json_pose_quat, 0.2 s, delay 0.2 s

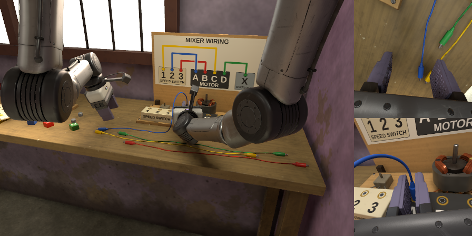R 391 99 71, 91 41 1, 41 -91 0, 11. L 242 327 72, 28 -18 -94, -90 -40 -19, 60. Base. Camera -390 -216 421, 82 37 -43, 42 -91 0
{"right": {"position": [0.391, 0.099, 0.071], "rotation": [0.148, -0.688, -0.146, -0.695], "gripper": 0.011}, "left": {"position": [0.242, 0.327, 0.072], "rotation": [0.003, -0.818, 0.549, -0.171], "gripper": 0.060}, "base": [0.000, 0.000, 0.000]}

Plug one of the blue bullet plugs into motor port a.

{"right": {"position": [0.390, 0.099, 0.070], "rotation": [0.147, -0.692, -0.148, -0.691], "gripper": 0.000}, "left": {"position": [0.241, 0.327, 0.072], "rotation": [0.003, -0.818, 0.549, -0.170]}}
